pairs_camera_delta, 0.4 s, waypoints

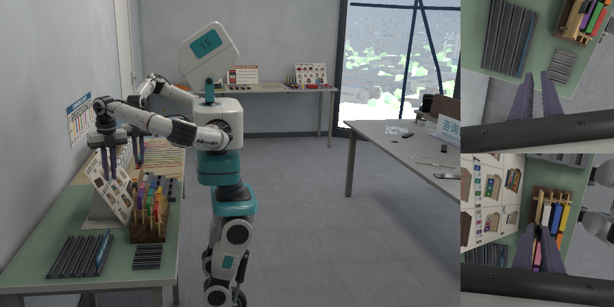R -397 33 1837, 1 95 31, 100 -3 8, 13. L -431 82 1511, -1 95 31, 86 -15 48, 14. Base. Camera 864, 0 -95 -31

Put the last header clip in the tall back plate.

R: position x=+0 y=+2 z=+1 rotation rx=+0.0 ry=-0.1 rz=+0.0 grip=-13 | L: position x=+0 y=+0 z=+0 | base forward=+0 left=+0 turn_left=+0.0
